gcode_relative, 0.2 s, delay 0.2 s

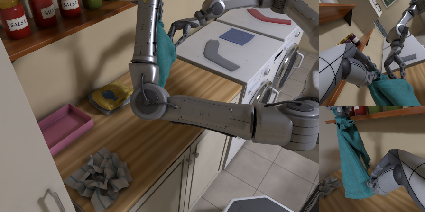R 664 -15 335, -13 67 -73, 93 33 14, 0, tips 19 49 131, 18 62 135, 6 58 135, -11 55 132. L 686 77 495, 10 -33 -94, -29 89 -35, 0, tips 19 -53 131, 27 -62 137, 6 -60 136, -11 -52 131. Base. Camera 65 828 915, 47 -58 -67, -78 -63 0

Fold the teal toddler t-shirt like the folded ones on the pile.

T1 G91 G1 X-4.1 Y-14.5 Z12.2 A-2.2 B-1.4 C-0.9 S0.0
T2 G91 G1 X-2.5 Y1.1 Z-0.3 A0.1 B0.1 C3.6 S0.0
